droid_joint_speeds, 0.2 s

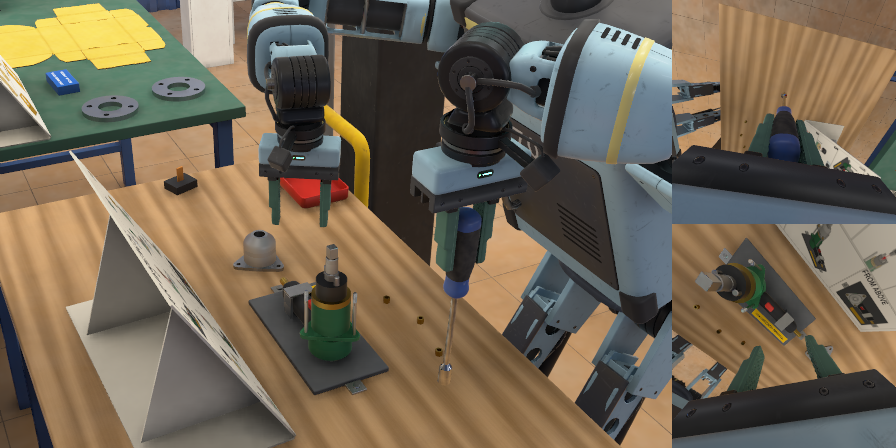R joints 119 31 -96 108 95 -86 17, 449 -107 180, 1 0 -100, 87 -50 1, 58. L joints 154 52 -113 108 117 -93 141, 437 273 334, 1 0 -100, 100 -1 1, 29. Torso joints 451. Base. Camera 924 925 849, -39 -76 -51, -89 45 2

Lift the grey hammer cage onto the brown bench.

[0.21, -0.70, 0.13, -0.46, 0.26, -0.11, 0.25, 0.47, 0.02, 0.00, 0.01, 0.00, 0.01, -0.02, 0.00, 1.00, -0.006, 0.000, 0.000, 0.00]
